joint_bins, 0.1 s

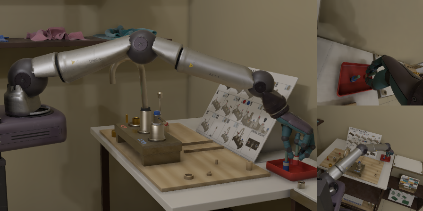R joints 35 75 -17 32 22 38 -9, 676 -489 64, -1 0 -100, 78 -62 -1, 10, tips 14 34 124, 23 58 125, 7 60 125, -10 43 56, -22 42 51. Torso joints 712. Base. Camera -380 -1370 479, 54 82 -20, 84 -55 0

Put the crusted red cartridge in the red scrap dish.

128 128 128 128 128 128 128 0 128 128 128 128 128 128 128 128 128 128 128 128 128 128 128 128 128 128 128
